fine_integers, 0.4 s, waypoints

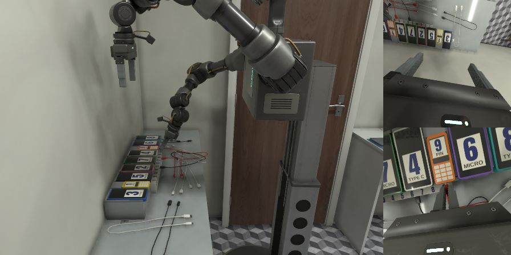R 539 -256 896, 49 4 -87, 7 -100 0, 8. L 569 182 1341, 0 0 -100, 0 100 0, 110. Base. Camera 299 1088 1502, 5 -94 -34, -100 -6 0
53893,-25552,89558,-30174,-1066,-7924,782,56875,18234,134055,4,31412,7,11000,0,0,0

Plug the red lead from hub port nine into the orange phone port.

55187,-25462,89534,-30126,-1013,-8076,0,57138,18246,133925,3,31435,4,11000,0,0,0
